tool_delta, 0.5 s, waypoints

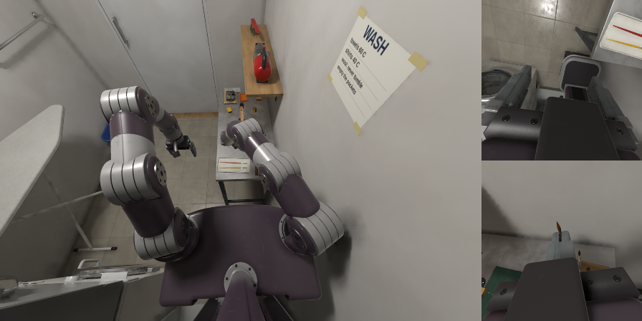R 123 713 551, 85 41 32, 34 2 -94, 3. L -289 703 443, 0 100 0, 100 0 4, 94. Camera 953, 0 87 50, 100 0 0

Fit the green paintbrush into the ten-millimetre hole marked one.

R488500506500500500497 L500500500500500500500
